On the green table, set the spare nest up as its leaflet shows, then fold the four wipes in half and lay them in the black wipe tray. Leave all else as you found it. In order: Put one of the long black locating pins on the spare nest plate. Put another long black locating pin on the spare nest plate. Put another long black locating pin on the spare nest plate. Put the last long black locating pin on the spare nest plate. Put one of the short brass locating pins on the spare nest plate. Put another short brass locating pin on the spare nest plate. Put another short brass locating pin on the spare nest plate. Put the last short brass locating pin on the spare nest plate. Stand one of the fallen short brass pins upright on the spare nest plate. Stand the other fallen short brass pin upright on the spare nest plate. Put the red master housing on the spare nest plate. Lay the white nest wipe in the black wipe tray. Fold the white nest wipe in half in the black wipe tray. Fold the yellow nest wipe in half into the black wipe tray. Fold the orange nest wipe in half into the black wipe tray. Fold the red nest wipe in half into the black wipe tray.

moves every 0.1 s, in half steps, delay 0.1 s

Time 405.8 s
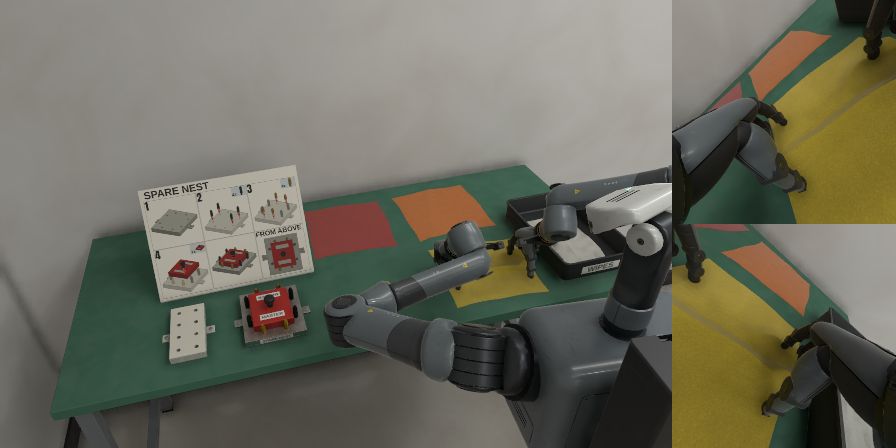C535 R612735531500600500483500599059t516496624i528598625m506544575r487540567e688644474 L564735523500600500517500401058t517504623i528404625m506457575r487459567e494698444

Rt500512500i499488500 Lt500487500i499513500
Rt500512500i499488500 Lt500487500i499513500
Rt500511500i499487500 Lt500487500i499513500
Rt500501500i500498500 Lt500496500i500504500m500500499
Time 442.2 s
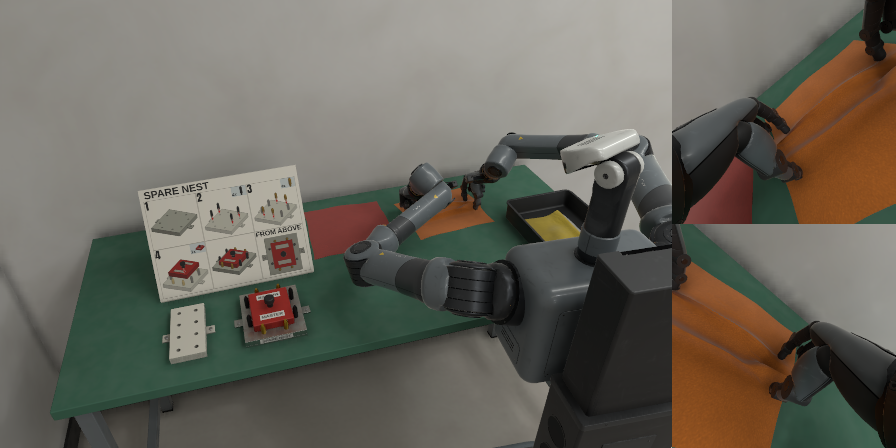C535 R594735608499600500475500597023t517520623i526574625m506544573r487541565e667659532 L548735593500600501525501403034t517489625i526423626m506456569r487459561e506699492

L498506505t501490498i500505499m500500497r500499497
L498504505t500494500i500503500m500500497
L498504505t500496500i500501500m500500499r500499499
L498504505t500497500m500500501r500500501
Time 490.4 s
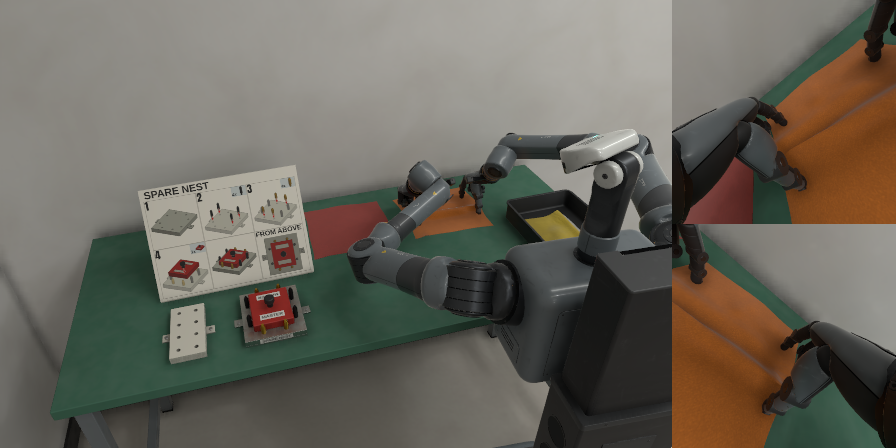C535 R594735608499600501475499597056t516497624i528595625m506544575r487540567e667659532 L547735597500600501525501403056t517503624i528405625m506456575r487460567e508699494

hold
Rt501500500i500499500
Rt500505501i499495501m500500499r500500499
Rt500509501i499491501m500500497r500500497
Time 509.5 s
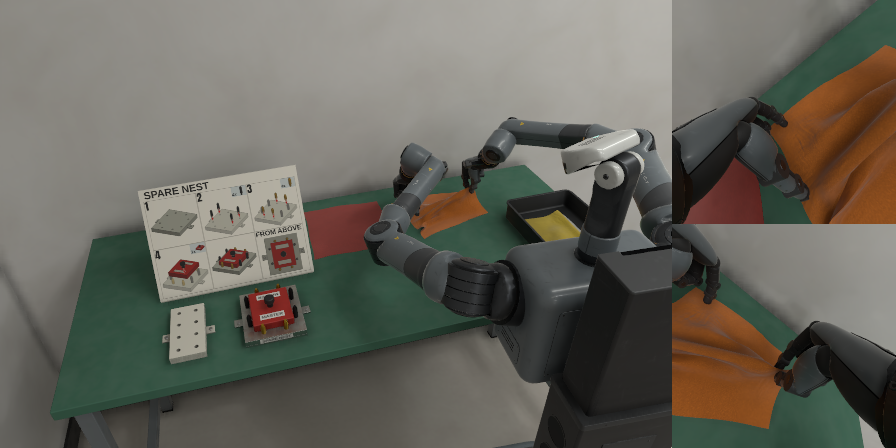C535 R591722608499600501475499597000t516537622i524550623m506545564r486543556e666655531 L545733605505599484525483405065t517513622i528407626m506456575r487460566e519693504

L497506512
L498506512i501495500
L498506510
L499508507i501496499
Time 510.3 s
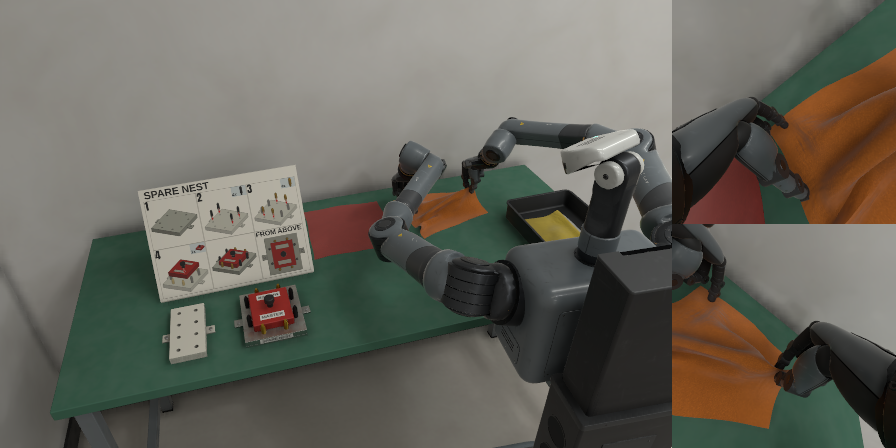C535 R591722608499600501475499597000t516537622i524550623m506545564r486543556e666655531 L544733608505599484525483405064t517513622i527410626m506456575r487460566e521692505

hold
L499508503i501491498
Li501490498
hold
hold
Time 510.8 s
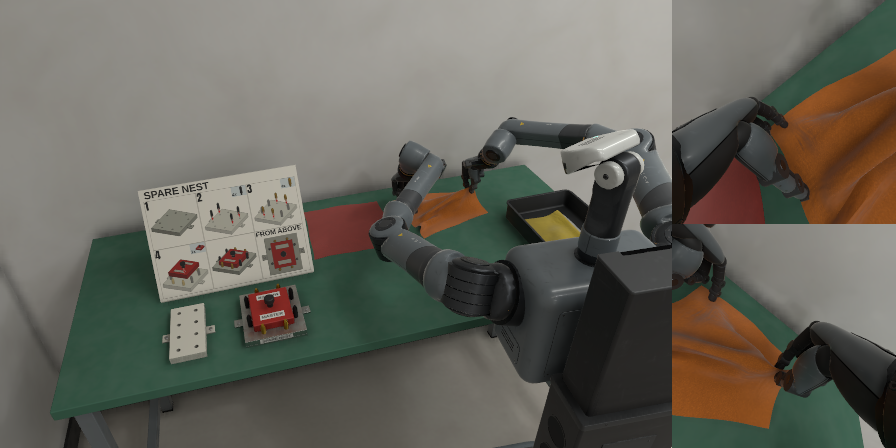C535 R591722608499600501475499597000t516537622i524550623m506545564r486543556e667655531 L544733608505599484525484405065t517513622i528408626m506456575r487460566e521692506

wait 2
L499502503
L499496503
L499490503
L503486501i500497500
L502488499i501496499
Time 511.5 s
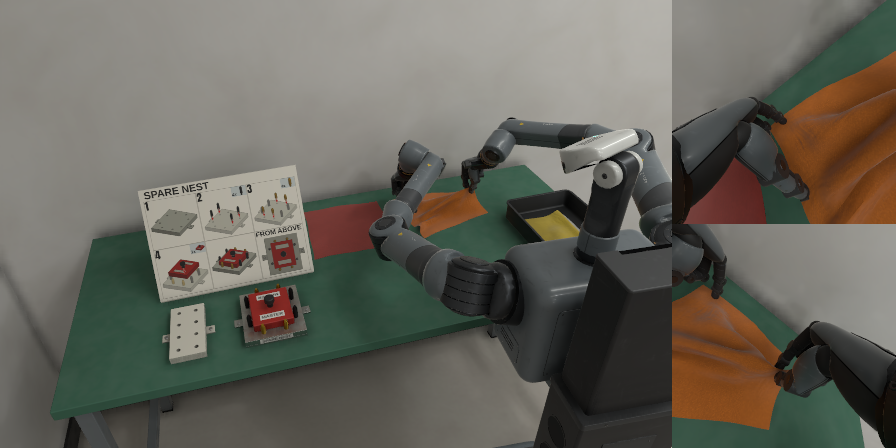C535 R591723609500600501475499597000t516537622i524550623m506545564r486543556e667655531 L544732608505598483525483405068t517513622i528400625m506456575r487460566e522692506

Li501496499
hold
Li500498500
hold
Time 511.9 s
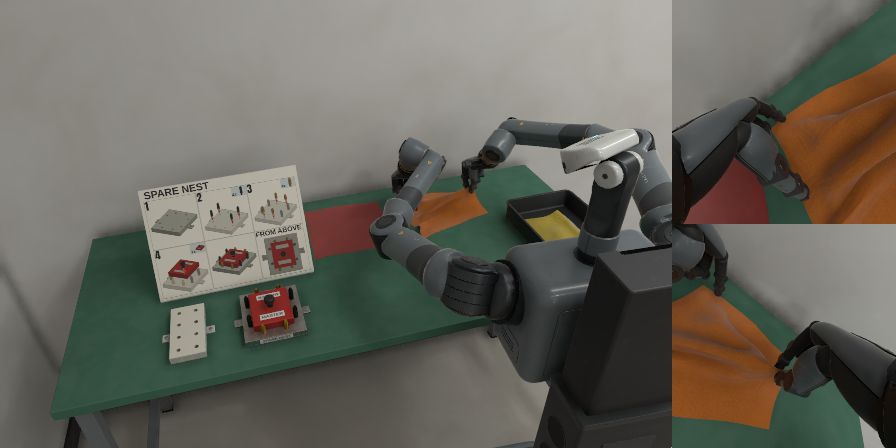C535 R591723609499600501475499597000t516537622i524550623m506545564r486543556e667655531 L544731608505598483525483405071t517513622i529396624m506456575r487460566e522691506

Lt500489502i499509501
L501500497t500484502i499512501
L501500497t500483501i499512500
L500498496503500501500t500487500i499511500
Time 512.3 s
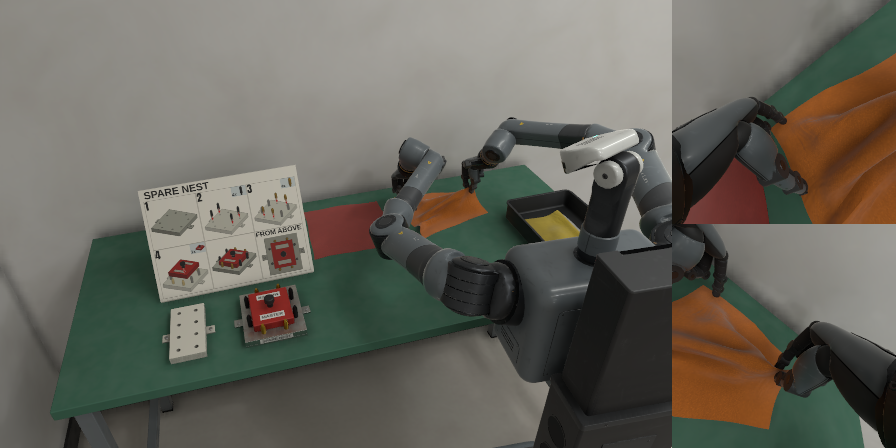C535 R591723609499600501475499597000t516537622i524550623m506545564r486543556e667655531 L544731608505598483525483405058t517504623i528403625m506456575r487460566e522691506

L501496493t500488500i499513500
L502496490503500501500t500491500i499513500
L502496490504500500500t500493500i500502500
L503496488504500500500t500501500i500501500
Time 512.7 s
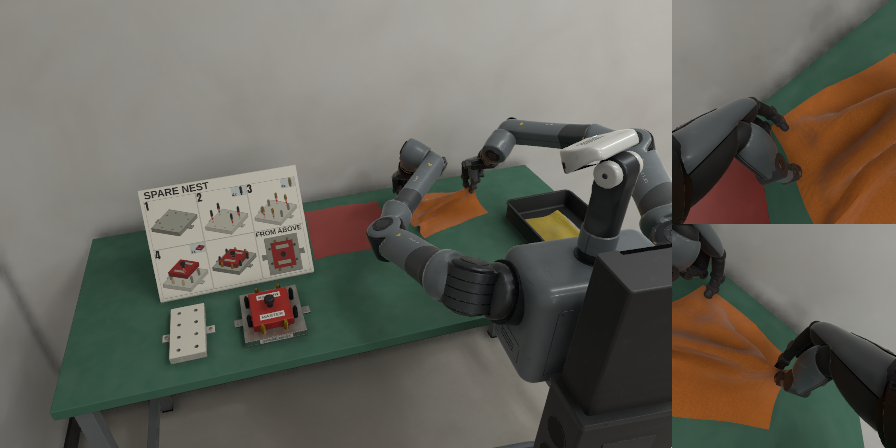C535 R591723609499600501475499597000t516537622i524550623m506545564r486543556e667655531 L544730607504599485525484404035t517488624i527418625m506456575r487460566e520692505

L505496485505500502500t500498500i500503500
L505496485505500502500t500499500i500506500e479500487
L505494485505500502500t500501500i500501500
L504494483507500501500t499500500i500501500
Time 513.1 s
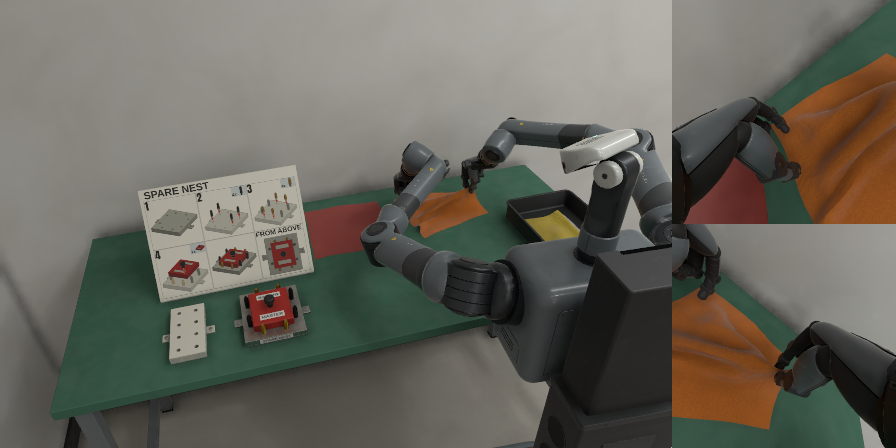C535 R591723609499600501475499597000t516537622i524550623m506545564r486543556e667655531 L545729604503599490525489404030t517486623i526423625m506456575r487460566e514693501

L505496481507498501500t500494500i500505500m500500499r500500499
L506498482505498502500t500498500i500501500m500500501r500500501
L506500482504500500500t500499500
L506502482504500500500m500500501r500500501
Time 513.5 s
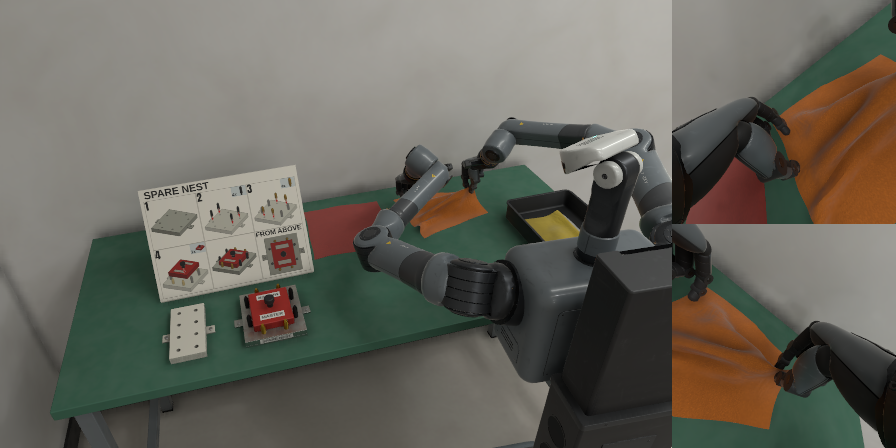C535 R591723609499600501475499597000t516537622i524550623m506545564r486543556e667655531 L546729600501600494526494404026t517483624i526425625m506456575r487460566e510695498

L505504481504500500500
L505504481503500501500
L506504482503500503500
L506506484
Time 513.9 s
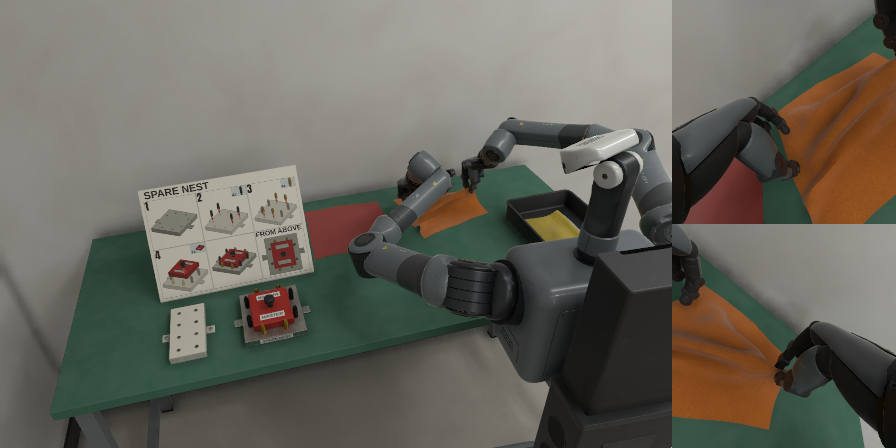C535 R591723609499600501475499597000t516537622i524550623m506545564r486543556e667655531 L547729596501600497526497404028t517484624i526423625m506456575r487460567e508696495

L503508486503500501500
L502510490
L502514495502498499500
L501516497
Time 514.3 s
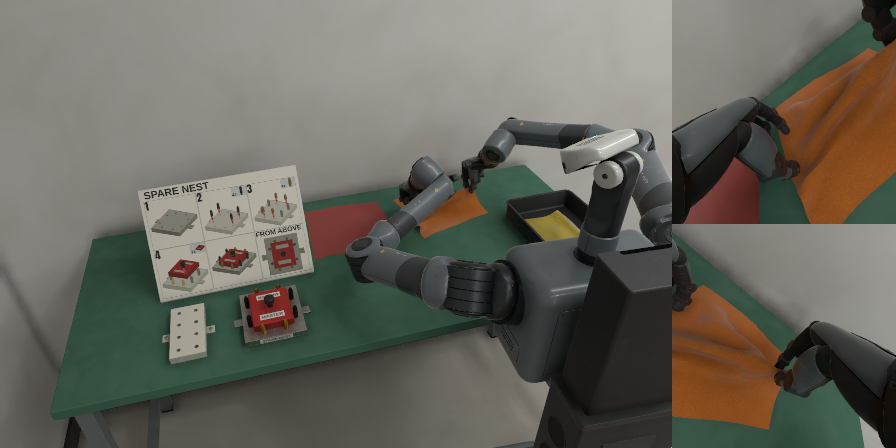C535 R591723609499600501475499597000t516537622i524550623m506545564r486543556e667655531 L548731593500600500526500404028t517484624i526423625m506456575r487460567e506698493

L500516500
L500512500
L500510500
L500508500
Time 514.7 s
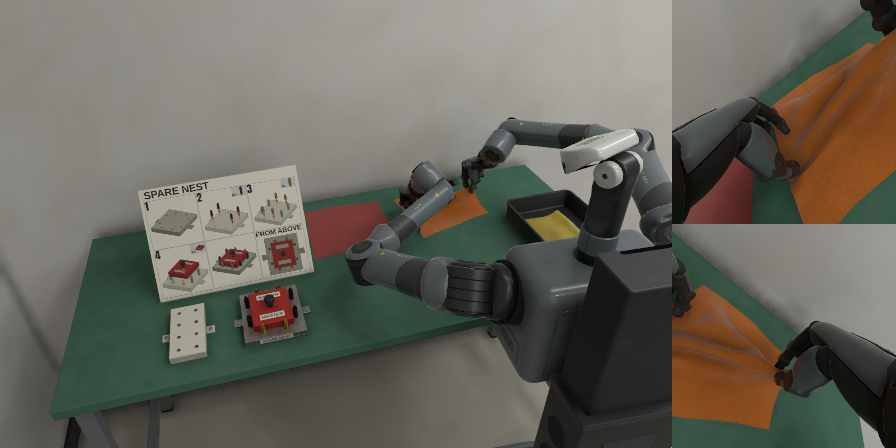C535 R591723609499600501475499597000t516537622i524550623m506545564r486543556e667655531 L548734593500600500527500404028t517484624i526423625m506456575r487460567e506700493

L500506500
L500508500
hold
hold
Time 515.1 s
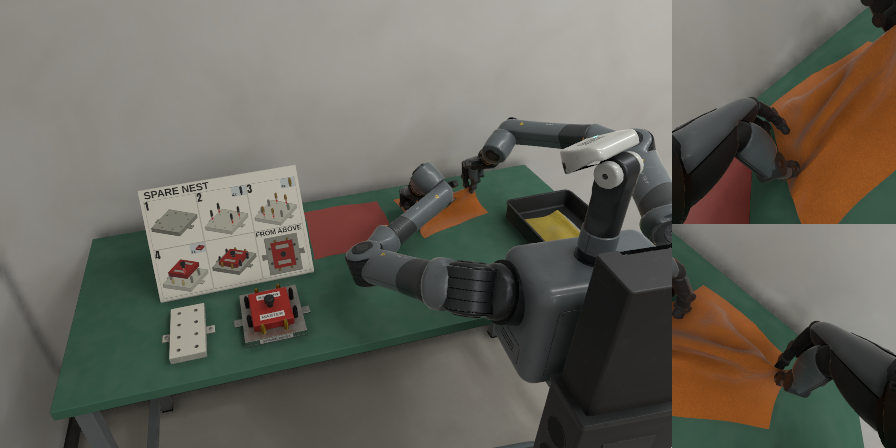C535 R591722608499600501475499597000t516537622i524550623m506545564r486543556e667655531 L548735593500600501527501404028t517484624i526423625m506456575r487460567e507700492

Lt500496500i500503500
Lt500495500i500504500
L500508500496502500500
Lt500495500i500505500
Lt500495500
L501508497498500501500t500496500
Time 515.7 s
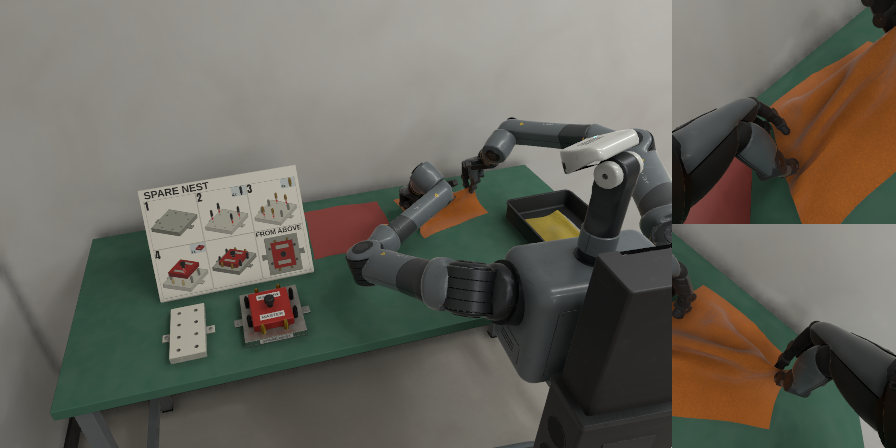C535 R591723608499600501475499597000t516537622i524550623m506545564r486543556e667655531 L548735594501600500527500404023t517480624i526425625m506456575r487460567e507700493

Lt500496500i500501500
Lt500496500
Lt500496500
Lt500496500i500501500
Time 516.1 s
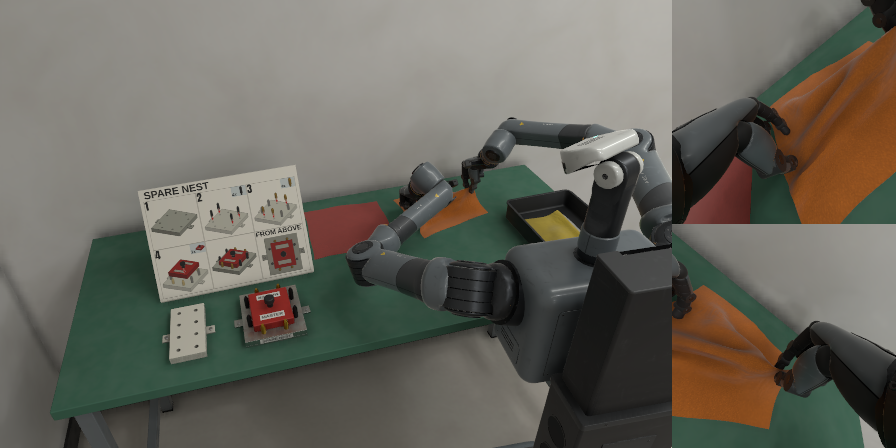C535 R591723608499600501475499597000t516537622i524550623m506545564r486543556e667655531 L548735594500600500527500404018t517475624i526424625m506456575r487460567e507700493

Lt500496500
Lt500496500i500501500
Lt500496500
Lt500496500
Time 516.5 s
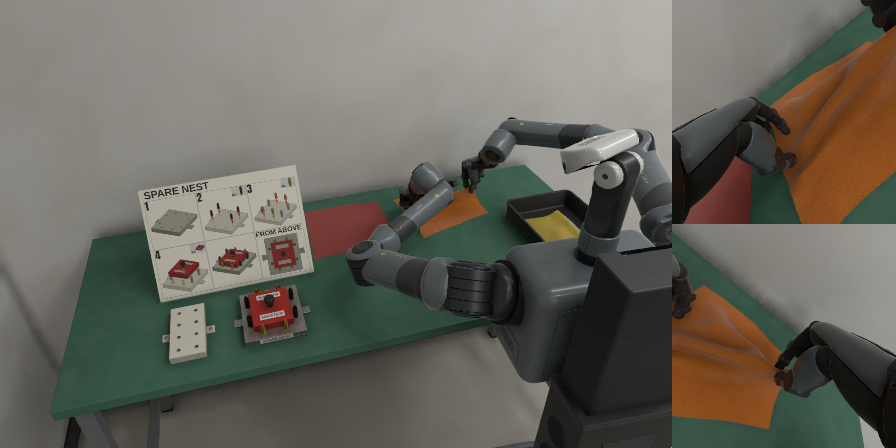C535 R591723608499600501475499597000t516537622i524550623m506545564r486543556e667655531 L548735593500600500527500404014t517470624i526424625m506456575r487460567e507700493

Lt500496500
Lt500495500i500501500
Lt500495500
Lt500494499i500501500
Lt500493499
Lt500492499
hold
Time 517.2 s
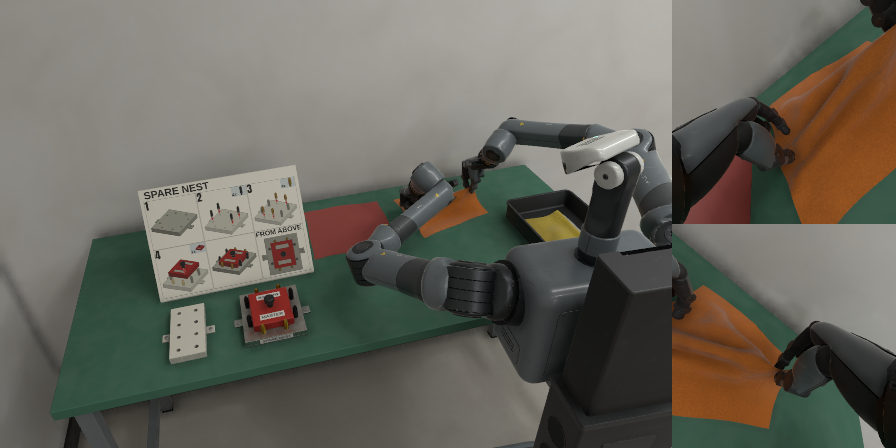C535 R591722608499600501475499597000t516537622i524550623m506545564r486543556e667655531 L548735593500600500527499404008t517464624i526424625m506456575r487460567e507700493

Lt500495500
Lt500495500
Lt500495500
Lt500493499
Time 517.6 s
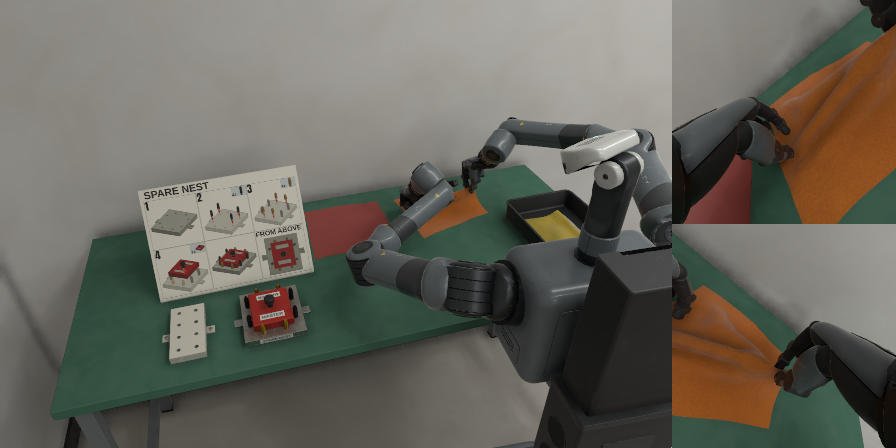C535 R591722608499600501475499597000t516537622i524550623m506545564r486543556e667655531 L548735593500600500527500404004t516460625i526424625m506456575r487460567e507700493

Lt501494498i500505499m500500499r500500499
Lt501490496i499509498m500500497r500500497
Lt502488495i499511498
Lm500500497r500500497
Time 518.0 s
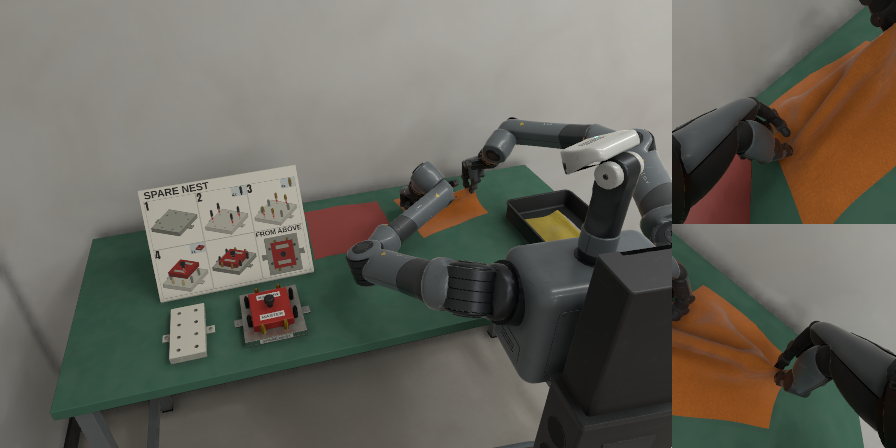C535 R591723608499600501475499597000t516537622i524550623m506545564r486543556e667655531 L548735593500600499527499404000t517452622i526431624m506456573r487460565e507700493

Lt501495499i500505500m500500497r500500497
Lt500499500m500500497r500500497
Lt500499500m500500497r500500497
Lt500498500i500505499m500500497r500500497
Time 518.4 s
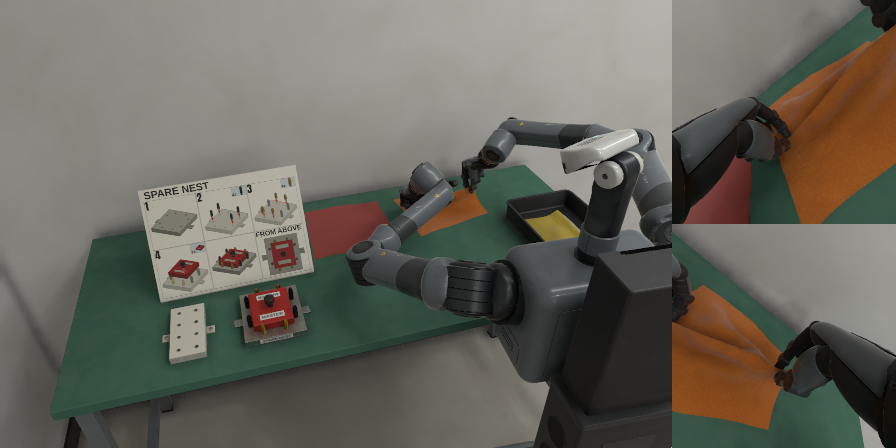C535 R591723609499600501475499597000t516537622i524550623m506545564r486543556e667655531 L548735594500600500527500404000t518448621i525432624m506456570r487460562e507700493

Lt500496499i499507498m500500497
R500498500 Lt500494498i499509498m500500497r500499497
R500494500 Lm500500497
R497492499 Lt501494498m500500497
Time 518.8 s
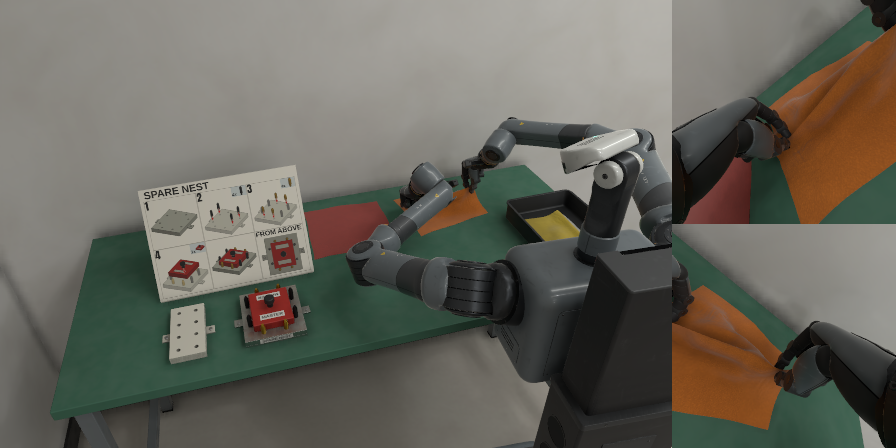C535 R591722609499600501475499597000t516537622i524550623m506545564r486543556e667655531 L548735594500600500527500404000t518447621i525433624m506455567r487459558e507700493

R497492499 Lm500500497r500499499
R497490499 Li499509498
R497488499 Lt501494498m500500498r500498499
R496488500
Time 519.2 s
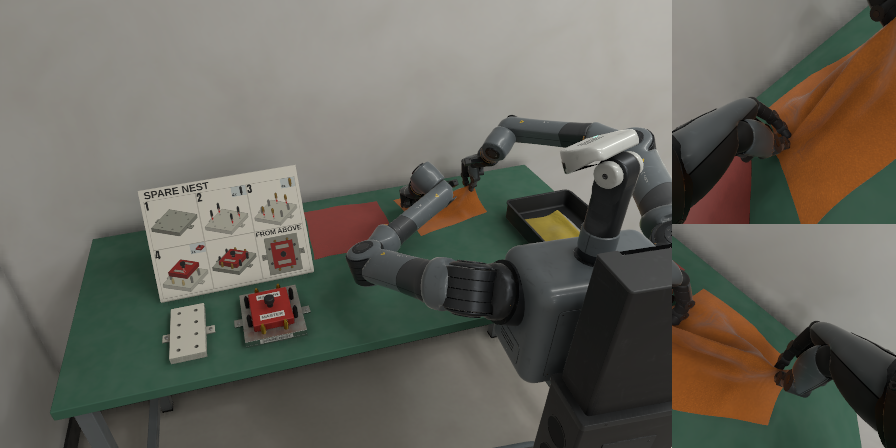C535 R591720608499600501475499597000t516537622i524550623m506545564r486543556e666654530 L548735594500600500527500404000t518447621i525433624m506455565r486458557e507700493

R496488502
R498486501 Lt501493497i499510497
R497486499
R497486499
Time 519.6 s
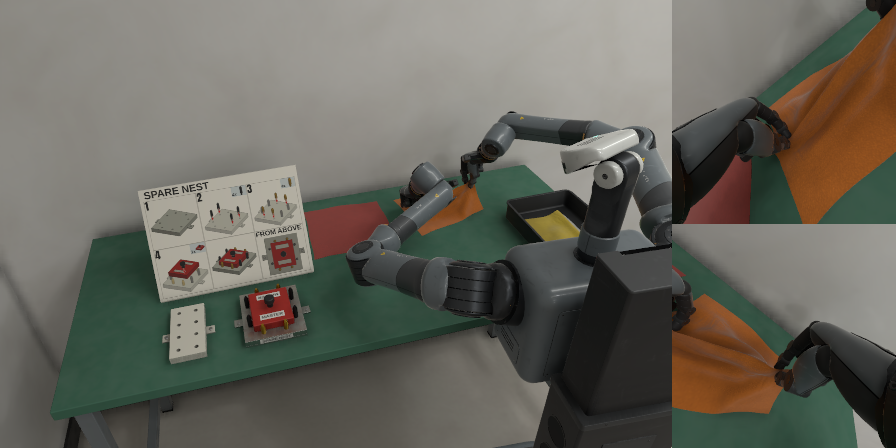C535 R590717608499600501475499597000t516537622i524550623m506545564r486543556e666653530 L548735594500600500527500404000t518447621i525433624m506454564r486457556e507700493

R496486500
R496488500
R497488499
R498490501
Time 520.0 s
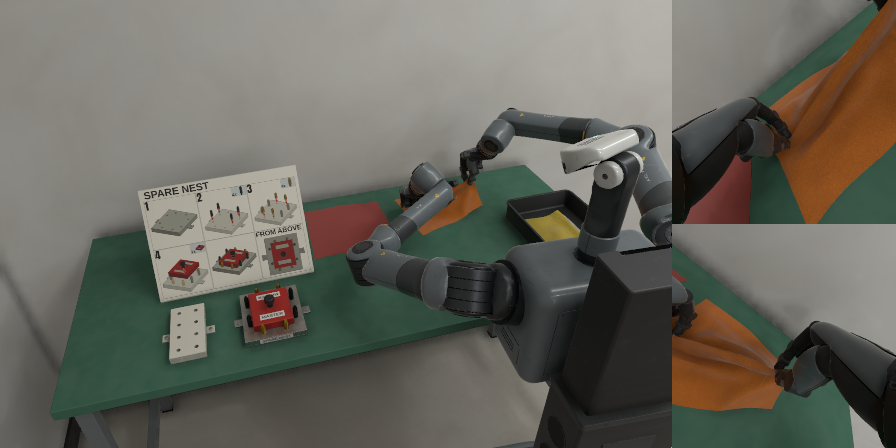C535 R589714608500600501475499597000t516537622i524550623m506545564r486543556e666652530 L548735594500600500527500404000t518447621i525433624m506454564r486457556e507700493

R498492501
R497494499
R499494498 L498506496
R500496500 L498504496
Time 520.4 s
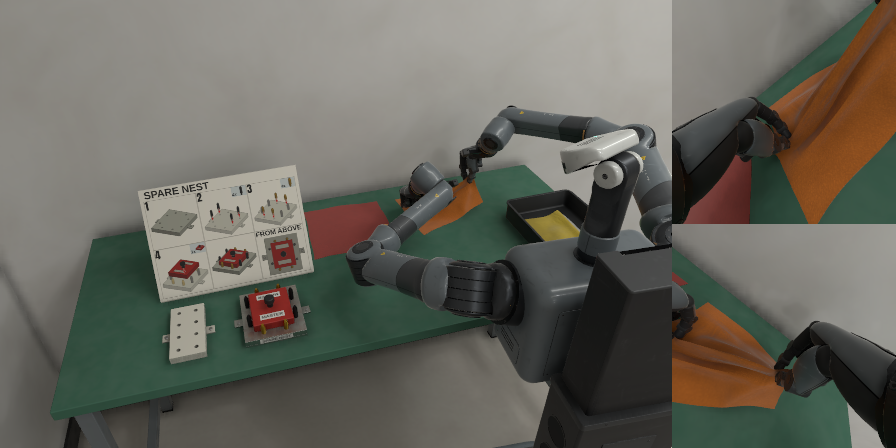C535 R589713608500600501475499597000t515538622i524550623m506545564r486543556e665651530 L548735594500600500527500404000t518447621i525433624m506454564r486457556e507700493

hold
L499502498
L499498498
L499496498
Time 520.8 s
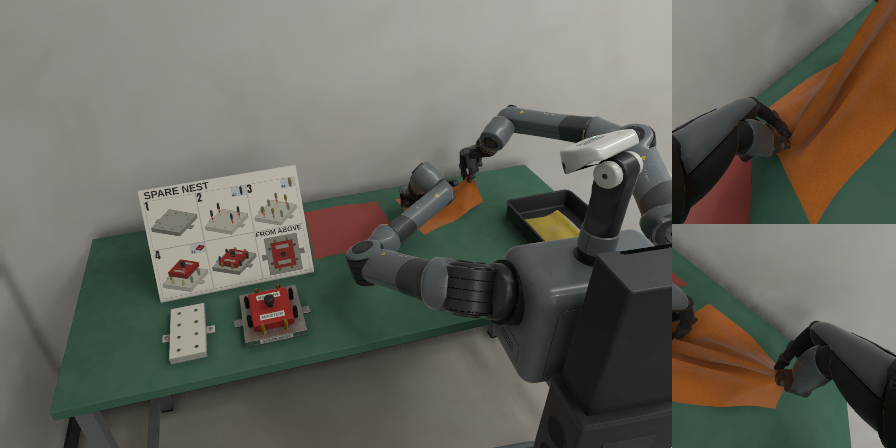C535 R589713608499600501475499597000t515538622i524550623m506545564r486543556e665651530 L548735593500600499527499404000t518447621i525434624m506454564r486457556e507700493

L499494498
L500492500
L500492500
L500492500
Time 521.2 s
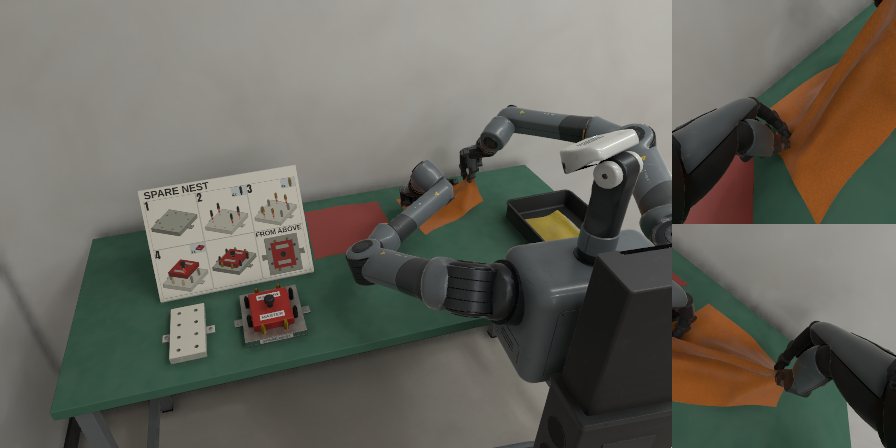C535 R589713608500600501475499597000t515538622i524550623m506545564r486543556e665651530 L548734593500600499527499404000t518447621i525434624m506454564r486457556e507699493

L500494500
L500494500
hold
hold
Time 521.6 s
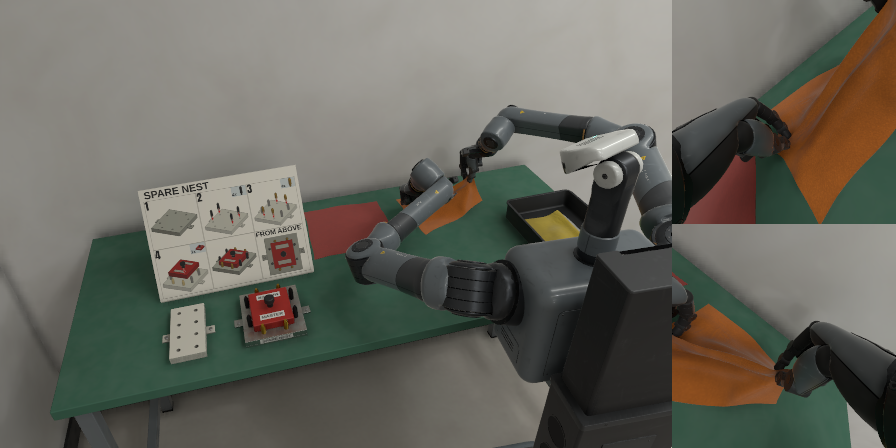C535 R589713608500600501475499597000t515538622i524550623m506545564r486543556e666651530 L548732593500600499527499404000t518447621i525434624m506454564r486457556e507699493

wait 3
L500496500
L499492498
L497490499
L497488499
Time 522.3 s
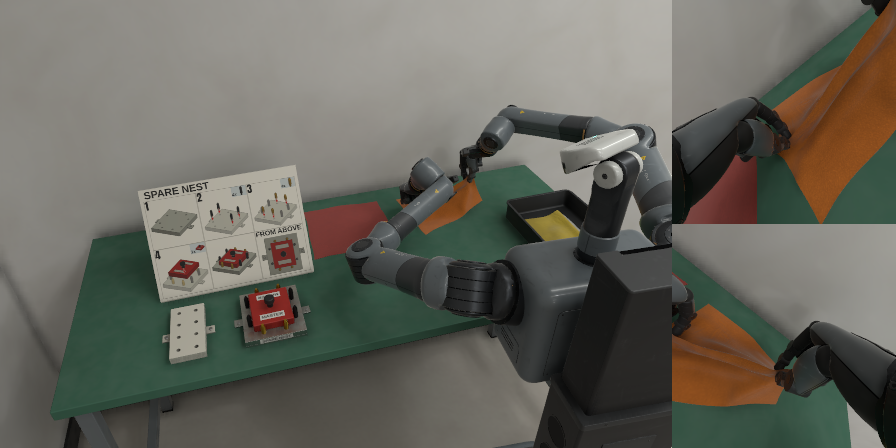C535 R589713608499600501475499597000t515538622i524550623m506545564r486543556e666651530 L548732593500600499527499404000t517447621i525434624m506454564r486457556e507698493

L498486501
L500484500
L499484498
L499484498
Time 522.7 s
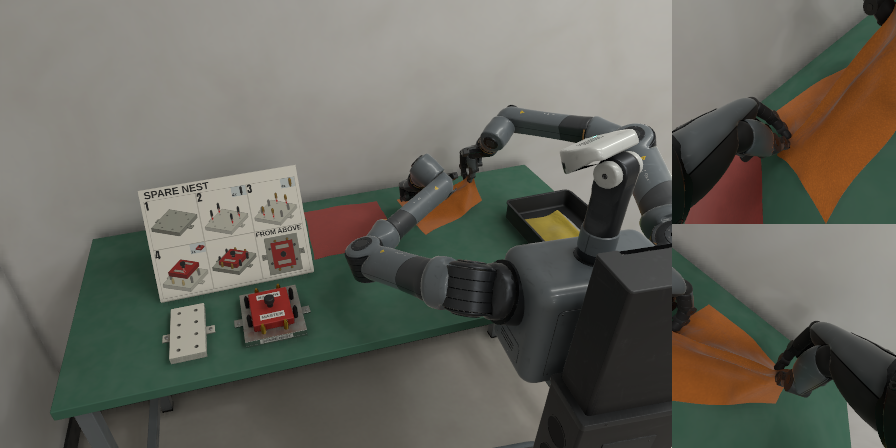C535 R589713608500600501475499597000t515538622i524550623m506545564r486543556e666651530 L548729593500600499527499404000t517447621i525435624m506454564r486457556e506697493

L497486499e496488502
L498488501
L500490500
L499492498
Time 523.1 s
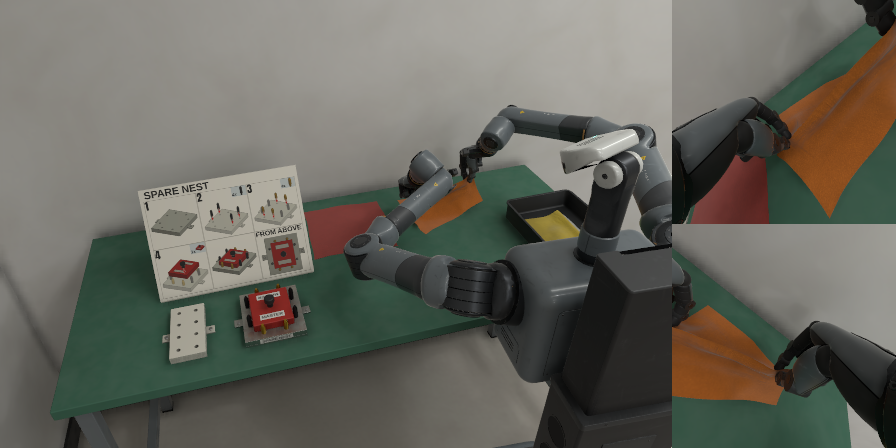C535 R589713608500600501475499597000t515538622i524550623m506545564r486543556e665651530 L547726593500600499527499404000t517447621i525435624m506454564r486457556e506695494

hold
L500498500
hold
hold
hold
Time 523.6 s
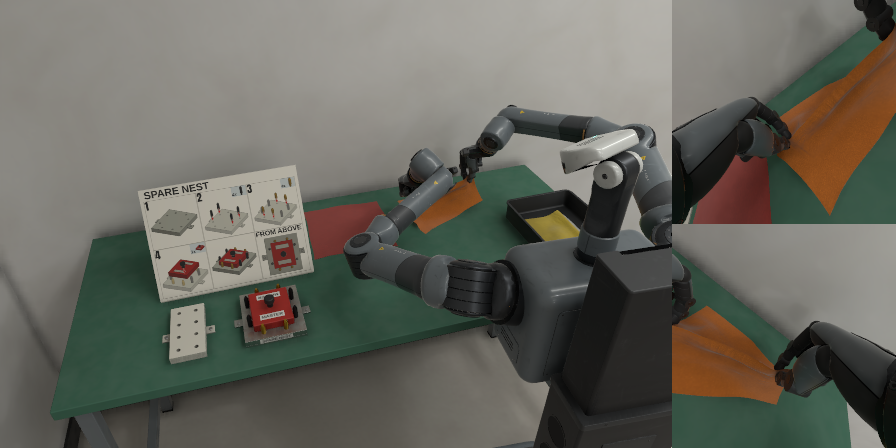C535 R589713608499600501475499597000t515538622i524550623m506545564r486543556e665651530 L547725593500600499527499404000t517447621i525435624m506454564r486457556e506695494

hold
L499498498
R500500500497498499500 L499496498502502499500
R502500499 L499490498
L497486499
R504498498 L497482499
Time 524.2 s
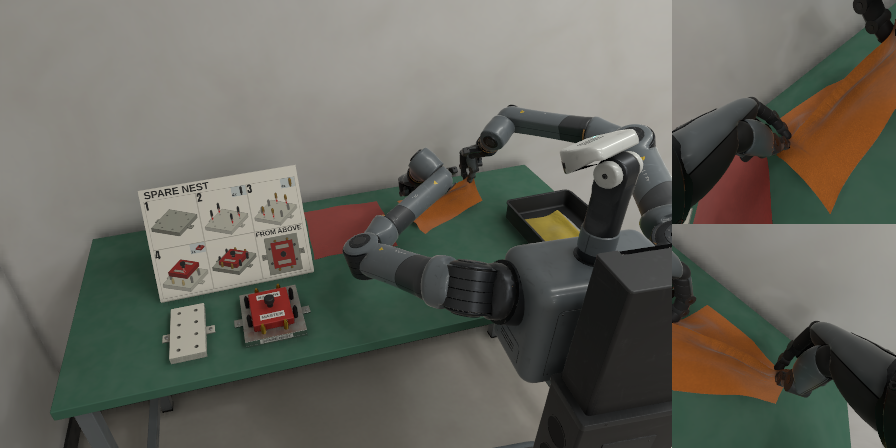C535 R589713608500600500474500597000t515538622i524550623m506545564r486543556e665652530 L547724593501600500526500403000t517447621i525435624m506454564r486457556e505695493

R504498498 L498480496
R504498498 L498476496
R504498498 L497472497
R506496498 L496466495
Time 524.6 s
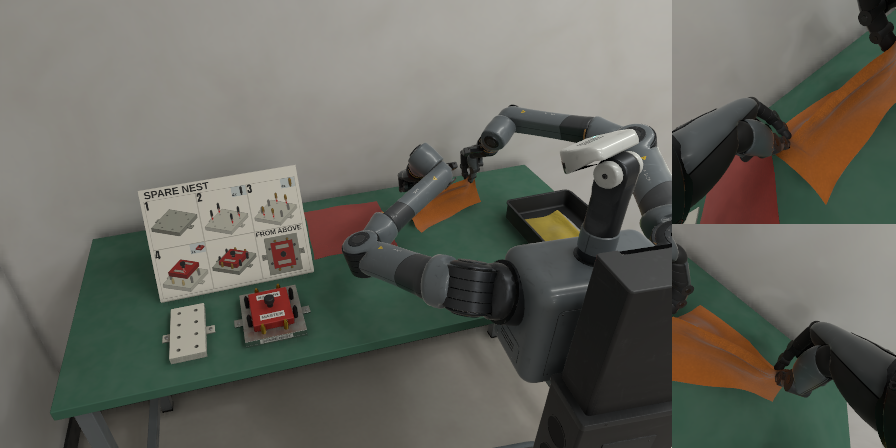C535 R590712608500600500474500597000t515538622i524550623m506545564r486543556e666651530 L546719592500600500526500403000t517447621i525435624m506454564r486457556e505693494

R507494497 L498462494
R507488495 L500458494
R506482493 L498454490
R503470488 L499448487
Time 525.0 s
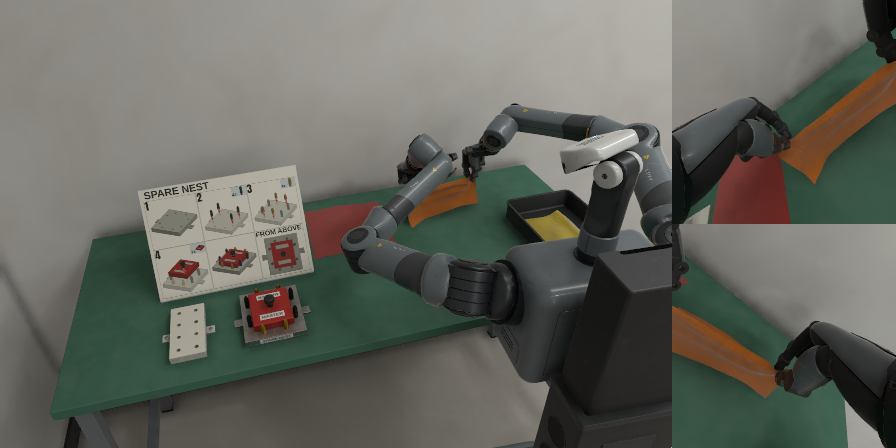C535 R591711607500600500474500597000t515538622i524550623m506545564r486543556e668650529 L546711591500600500526500403000t517447621i525435624m506454564r486457556e504690494

R504458483 L502442484
R507452480500502500500 L503440481e493468499
R505454476500504500500 L503446481500504500500e493470499
R502462469500510500500 L497458482498510501500
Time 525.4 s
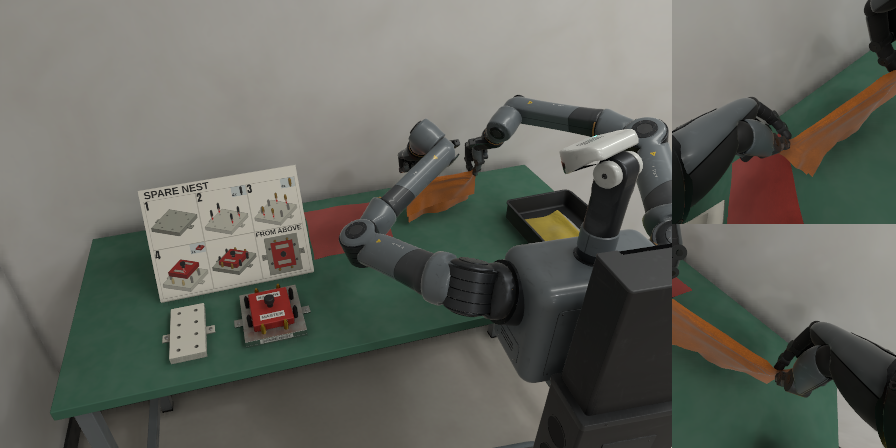C535 R592703604500600500475500597000t515538622i524550623m506545564r486543556e670646527 L546699588501600500526500403000t517447621i525435624m506454564r486457556e503685494

R499476461497514499500 L491472484498514501500
R497484456497518499500 L487484486498518501500
R495490452499520498500 L486490487499520498500
R495492452499520498500e493468483 L487490486499520498500
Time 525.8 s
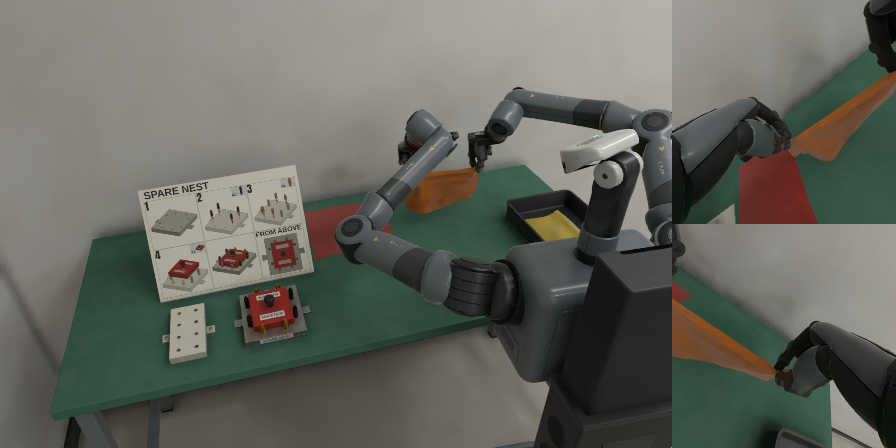C535 R592697594500600499486501599000t515537622i524550623m506545564r486543556e672638524 L544692584500600499514499401000t517447621i525435624m506454564r486457556e500682491

R493490453497522499500e491470484 L487490486498522501500
R492490451498522501500e490474487 L490492487498522501500
R492492451498520501500e490476487 L491492489497520499500
R492492451497520499500 L490492487497520499500
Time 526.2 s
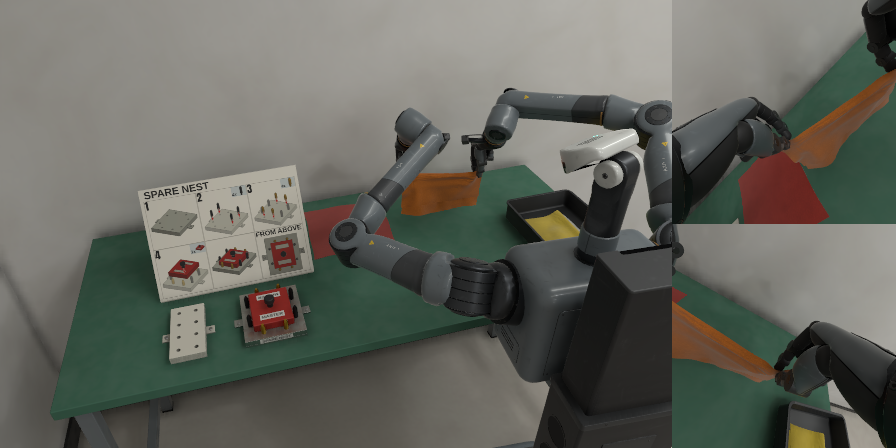C535 R590695585500600499501501600000t515537622i524550623m506545564r486543556e670633521 L542691581500600498499498400000t517447621i525435624m506454564r486457556e498682489

R490492450497520499500 L490490487500520500500
R490490450497522499500 L492492486498522501500
R490490450497522499500 L495492487497522499500
R489490453498520501500 L495490487497520499500
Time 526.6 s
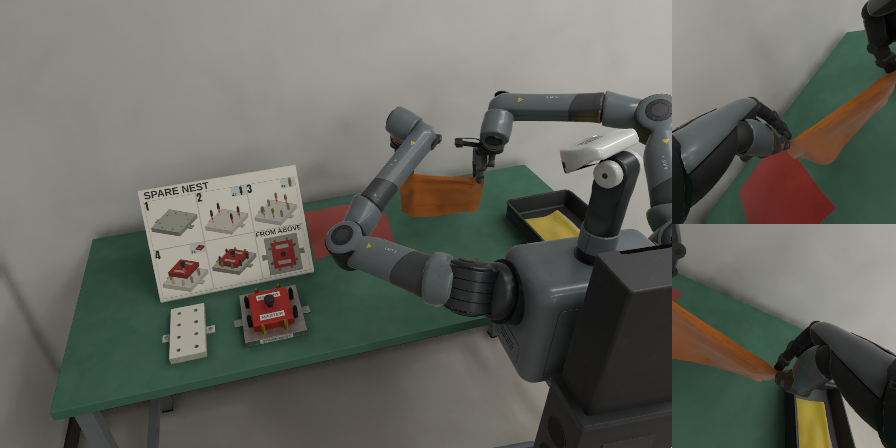C535 R588693574500600497517503599000t515537622i524550623m506545564r486543556e667629518 L540689579499600497483497401000t517447621i525435624m506454564r486457556e496681486

R488492451498520501500 L495490487498520501500
R488490451498522501500 L495490487498522501500
R486492452497522499500 L496490486500522500500
R484492452497520499500 L498492486500520500500
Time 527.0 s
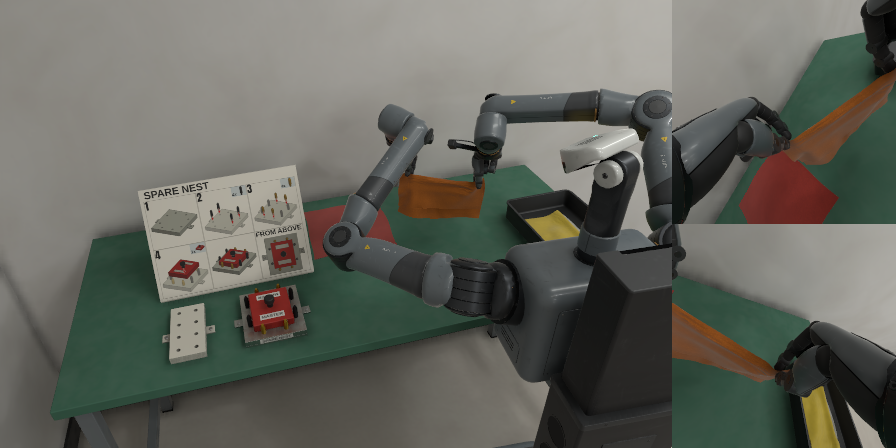C535 R586691563498600496533504594000t515537622i524550623m506545564r486543556e663625516 L539687576499600496468495405000t517447621i525435624m506454564r486457556e495681485

R484490452498520501500 L498492486498520501500
R485490454498520501500 L499492487498520501500
R486492456498520501500 L499492487498520501500
R487494460498518501500e477488486 L499492487498518501500
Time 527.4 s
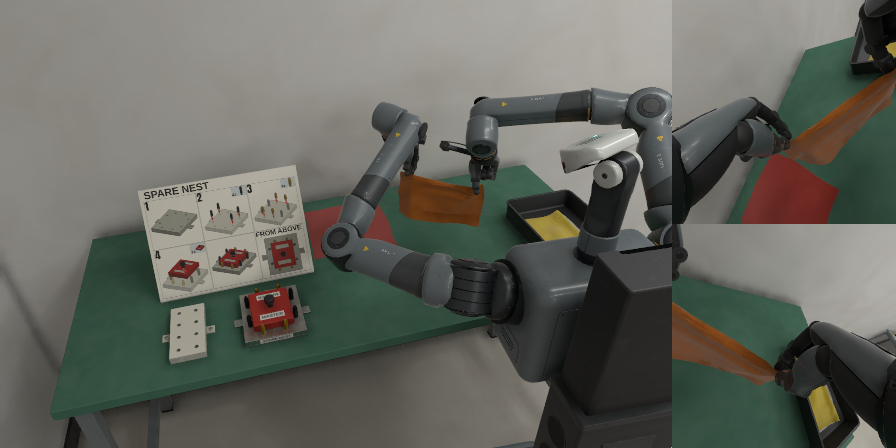C535 R582689553498600496547505588000t515537622i524550623m506545564r486543556e658623514 L538685573497600496453495412000t517447621i525435624m506454564r486457556e494680484

R487494464498516501500 L500492489498516501500
R487492469498514501500 L502494488498516501500
R488494471498514501500 L502494490499514498500
R490496472498512501500 L501494491500512500500
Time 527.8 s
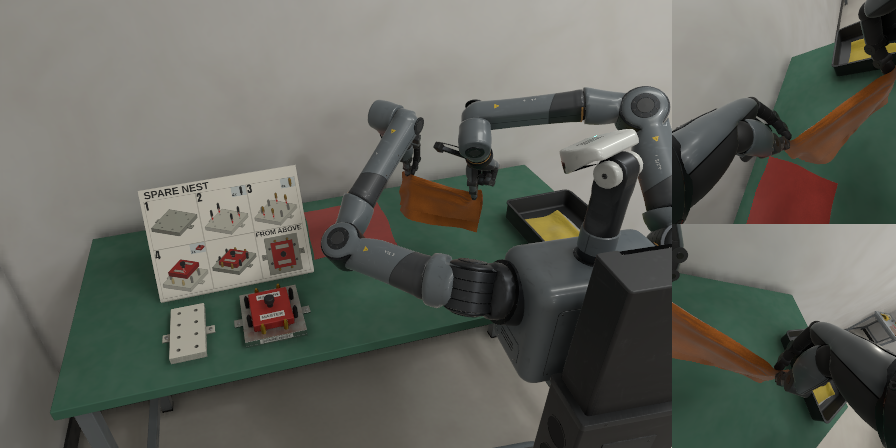C535 R579688545496600495558506581000t515537622i524550623m506545564r486543556e653621512 L538684570496600495442494419000t517447621i525435624m506454564r486457556e494680484

R492496475500510500500 L501494491498510501500
R491496480500510500500 L501496493498510501500
R493496483498508501500 L502496495500508500500
R495496487498506501500 L502496495500506500500
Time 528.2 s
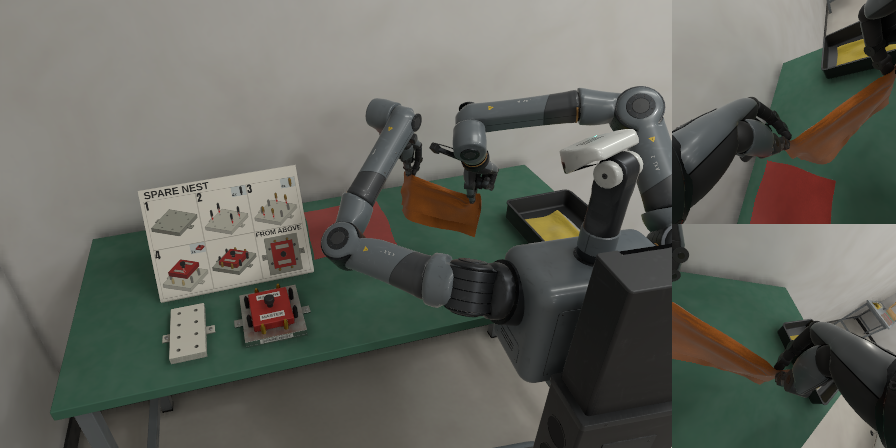C535 R577687539496600495565506576000t515537622i524550623m506545564r486543556e650620510 L538683568496600495435493424000t517447621i525435624m506454564r486457556e494680484

R495498489500506500500 L502498495500506500500
R496498491
R498498494500502500500
L499498498
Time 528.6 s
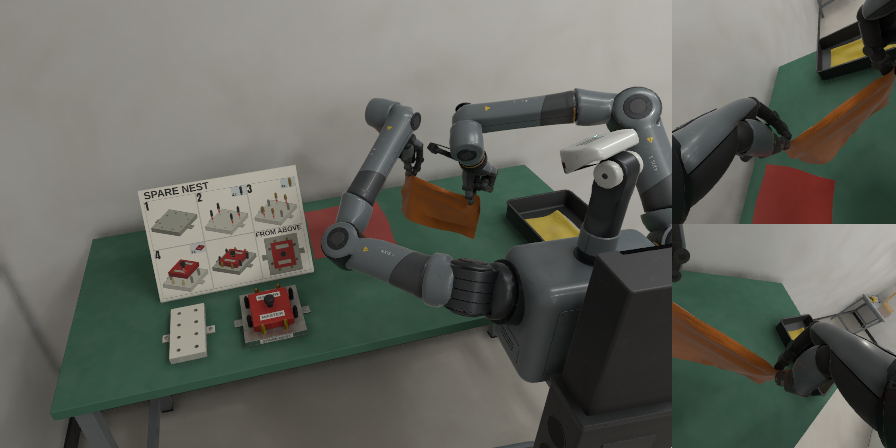C535 R576687537495600495568507573000t515537622i524550623m506545564r486543556e648620510 L539682567495600495432493427000t517447621i525435624m506454564r486457556e494680484

hold
hold
hold
hold
